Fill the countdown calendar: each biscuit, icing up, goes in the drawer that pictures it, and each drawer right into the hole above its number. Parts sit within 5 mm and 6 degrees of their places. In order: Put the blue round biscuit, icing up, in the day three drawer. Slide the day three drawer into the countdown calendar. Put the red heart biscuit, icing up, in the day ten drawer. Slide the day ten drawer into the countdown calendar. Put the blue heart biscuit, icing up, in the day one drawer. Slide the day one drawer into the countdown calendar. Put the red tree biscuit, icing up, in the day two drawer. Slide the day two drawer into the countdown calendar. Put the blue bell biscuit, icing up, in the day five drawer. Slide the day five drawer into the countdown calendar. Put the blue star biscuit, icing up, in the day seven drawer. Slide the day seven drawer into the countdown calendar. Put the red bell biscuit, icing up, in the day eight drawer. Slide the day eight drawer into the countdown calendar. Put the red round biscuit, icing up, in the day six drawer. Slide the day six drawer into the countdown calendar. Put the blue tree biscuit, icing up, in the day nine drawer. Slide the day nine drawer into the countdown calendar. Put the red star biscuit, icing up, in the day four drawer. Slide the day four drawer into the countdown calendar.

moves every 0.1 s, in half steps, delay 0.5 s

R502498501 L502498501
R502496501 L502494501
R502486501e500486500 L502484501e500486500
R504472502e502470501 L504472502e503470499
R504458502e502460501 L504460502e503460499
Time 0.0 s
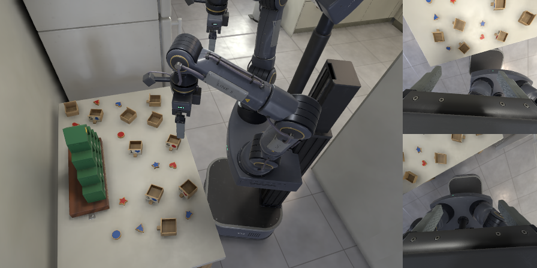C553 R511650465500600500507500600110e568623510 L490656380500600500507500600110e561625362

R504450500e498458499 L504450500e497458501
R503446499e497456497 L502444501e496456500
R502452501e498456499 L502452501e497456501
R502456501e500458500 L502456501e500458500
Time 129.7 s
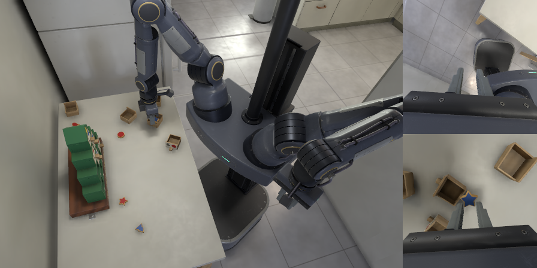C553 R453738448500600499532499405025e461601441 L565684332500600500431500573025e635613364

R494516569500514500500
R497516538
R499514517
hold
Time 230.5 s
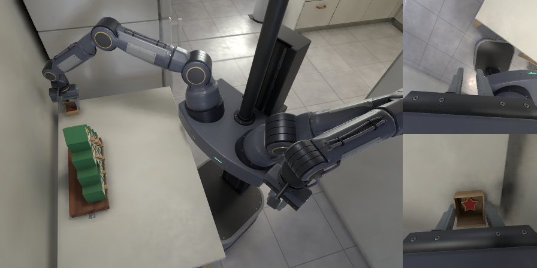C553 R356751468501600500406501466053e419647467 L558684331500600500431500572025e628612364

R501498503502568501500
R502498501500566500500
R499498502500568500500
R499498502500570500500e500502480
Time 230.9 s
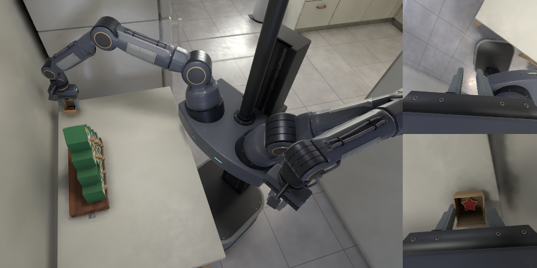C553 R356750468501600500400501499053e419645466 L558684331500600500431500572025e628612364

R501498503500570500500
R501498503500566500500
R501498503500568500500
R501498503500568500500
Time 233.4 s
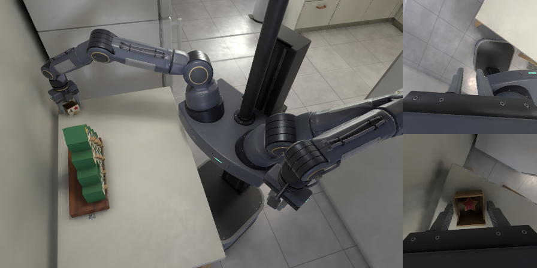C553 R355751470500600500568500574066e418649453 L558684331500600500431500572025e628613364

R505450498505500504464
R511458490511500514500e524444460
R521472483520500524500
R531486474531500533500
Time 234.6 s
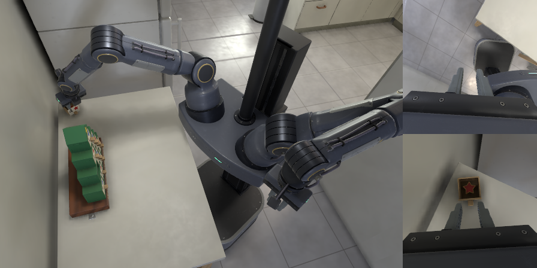C553 R363739463468590529568500574030e431629428 L558684330500600500431500572025e628612364

hold
hold
hold
hold
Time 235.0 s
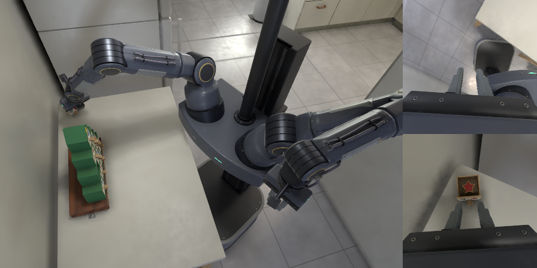C553 R363742462463587534568500574030e433633419 L558684331500600500431500572025e628612364

R501500503
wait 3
R499506502
R496516505
R493528506500498500500
R492536508
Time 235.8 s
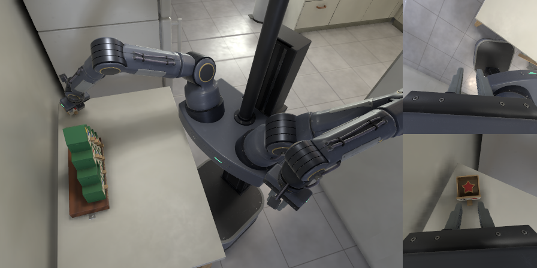C553 R363742463463587534568500574030e433633420 L558684331500600500431500572025e628612364

R494536508
R496532505
R499522502
R500512500
R502504501
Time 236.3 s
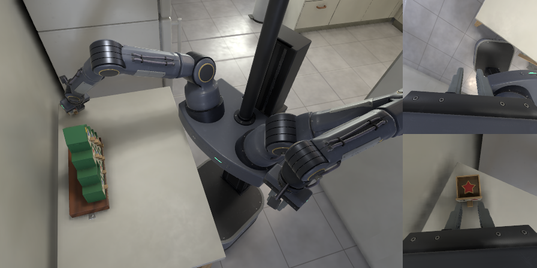C553 R362745463463587534567500574030e431636420 L558684331500600500431500572025e628612364

hold
hold
R502498501500500500477
hold
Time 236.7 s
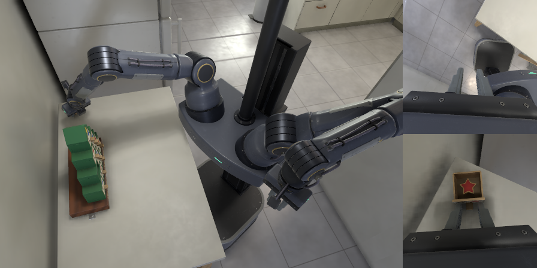C553 R361753464463587533567500574030e428642421 L558684331500600500431500572025e628612364

hold
hold
hold
hold
hold
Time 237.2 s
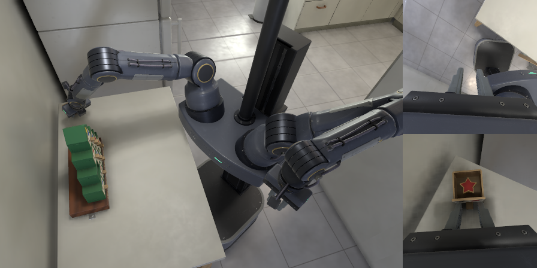C553 R361753464463587533567500574030e428642421 L558684331500600500431500572025e628612364

hold
R501490503
R502480501
R503462499
R508448497500498500500
R524440491500494500500
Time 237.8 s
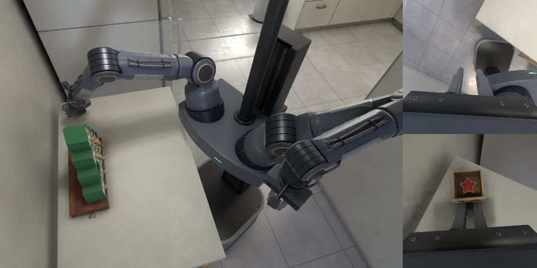C553 R361753464463587534567500574013e428642421 L558684331500600500431500572025e628612364

R544444480500490500500
R569456467500486500500
R589470456500480500500
R605480450500478500500
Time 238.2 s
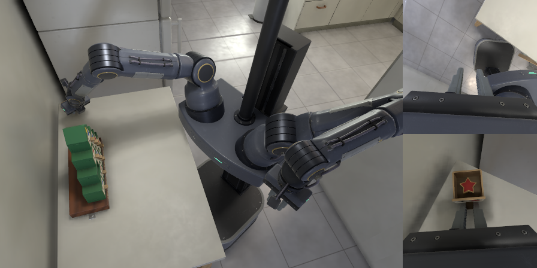C553 R361747464463587533567500575013e429639421 L558684331500600500431500572025e628612364

R613486446500476500500
R616488444500474500500
R613490445501474498500
R613490445501474498500
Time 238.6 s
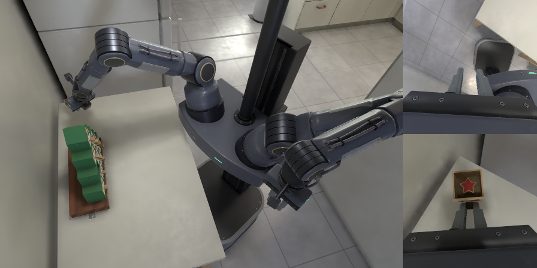C553 R373737458460587530560500580013e437625420 L558684331500600500431500572025e628612364

R617488442500474500500
R608488436497474501500
R595488426496472500500
R580486411498468499500
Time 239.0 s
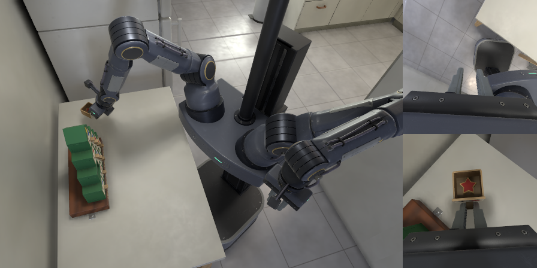C553 R397734446455586522544500590013e451614415 L558684330500600500431500572025e628612364

R563484399503466499500
R551484387503464499500
R541484380500464500500
R537484379498464499500
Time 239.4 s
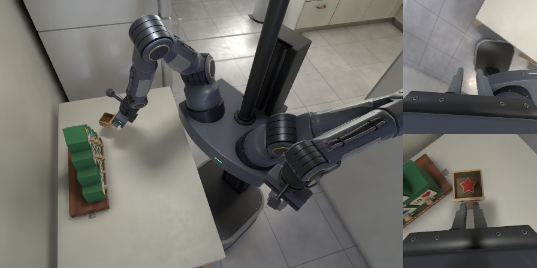C553 R421731432451586512525501597013e467608408 L558684330500600500431500572025e628612364

R532486385498466499500
R518488399500470500500
R501492418500476500500
R486496446498484499500
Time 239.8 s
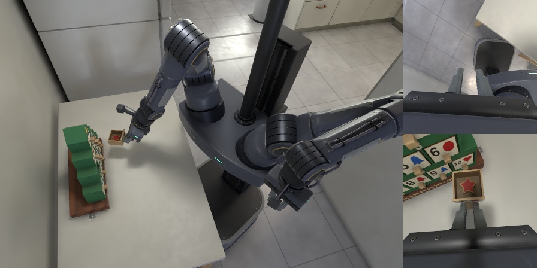C553 R434728409450587500499500600013e490606402 L558684330500600500431500572025e628612364

R476500470
R478500486
R485500495500498500500
hold
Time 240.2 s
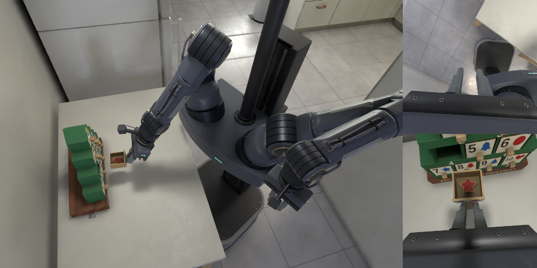C553 R439726387451587489478499597013e505606400 L558684330500600500431500572025e628612364

R497498503
hold
hold
hold
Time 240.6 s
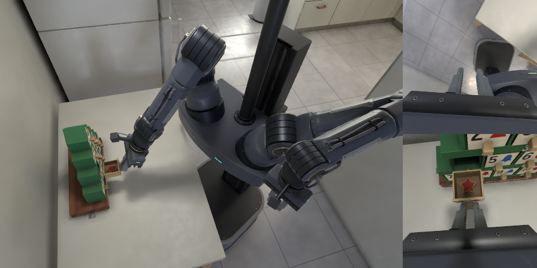C553 R435725378452587485471500596013e501607399 L558684330500600500431500572025e628612364

hold
hold
hold
R498500504
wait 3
R497498501
R493500501
R483500499
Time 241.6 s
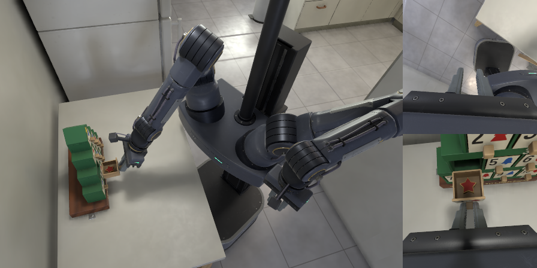C553 R434725378452587485470500595013e499607399 L558684330500600500431500572025e628612364

R472500494
R463500490
R458500491
R459500489
R461500490
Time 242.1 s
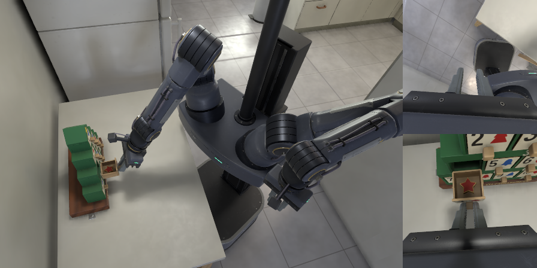C553 R433726378452587485470500595013e499607399 L558684330500600500431500572025e628612364

R468500493
R476500496
R484498497
R490498498500500500512
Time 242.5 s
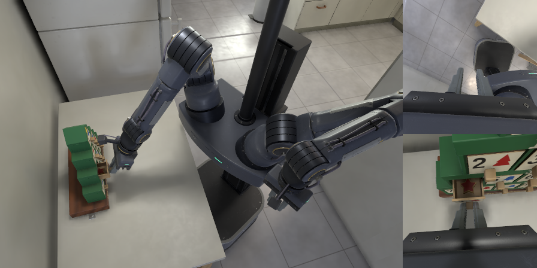C553 R425726375453587485470500595013e492608398 L558684330500600500431500572025e628612364

hold
hold
hold
hold
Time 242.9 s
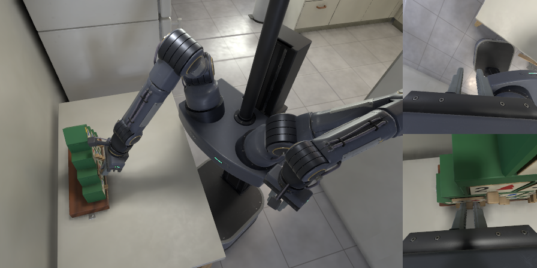C553 R418726373452587485470500595013e487610398 L558684330500600500431500572025e628612364

hold
hold
hold
R507498505
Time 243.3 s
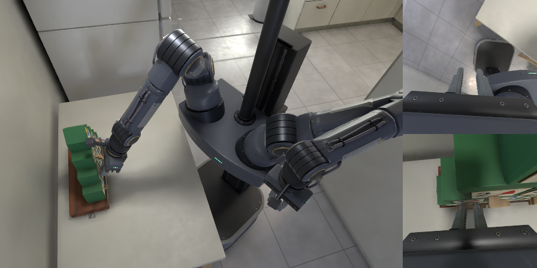C553 R418726373453587485470500595018e486610398 L558684330500600500431500572025e628612364

R514496508
R528490512
R537484516
R542470525
R540454533501500498540
R536436542501500494540
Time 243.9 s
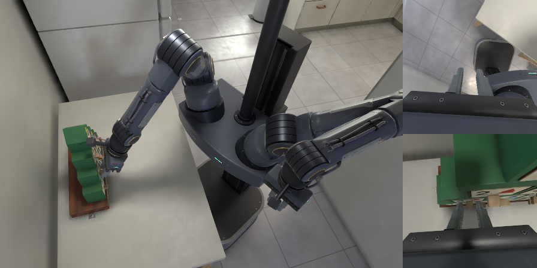C553 R419726373453587485470500595025e486610398 L558684330500600500431500572025e628612364

R527422549501500494540
R521412553502500494540
R520408554502502494540
R518416549502502494540
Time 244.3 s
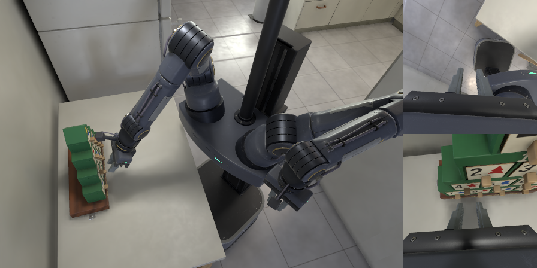C553 R426721377453587485470500595025e493606401 L558684330500600500431500572025e628612364

R514428543502500494540e530474587
R508448532503500497540e518484564
R504468521503500499534e512492538
R502484510e509498515
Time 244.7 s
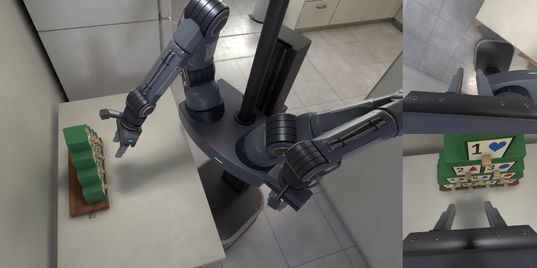C553 R432704387456589486470501595064e502594418 L558684330500600500431500572025e628612364

Re504500502
hold
hold
hold
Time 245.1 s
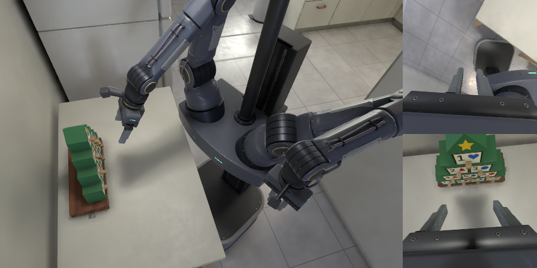C553 R435690395459590487470500595098e509588436 L558684331500600500431500572025e628612364

hold
hold
hold
hold
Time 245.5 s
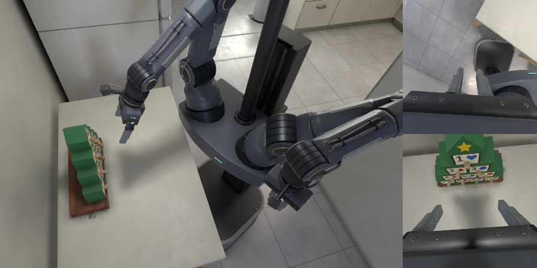C553 R436689396459591487470500595110e510588438 L558684330500600500431500572025e628612364

hold
hold
hold
hold
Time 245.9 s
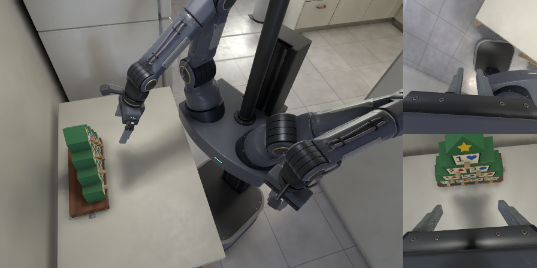C553 R436689395459590487470500595110e510588438 L558684330500600500431500572025e628612364

hold
hold
hold
hold
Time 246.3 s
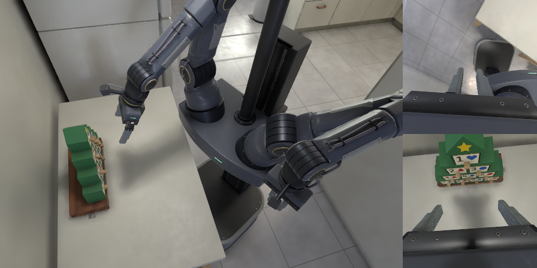C553 R436689395459590487470500595110e510588438 L558684330500600500431500572025e628612364

done
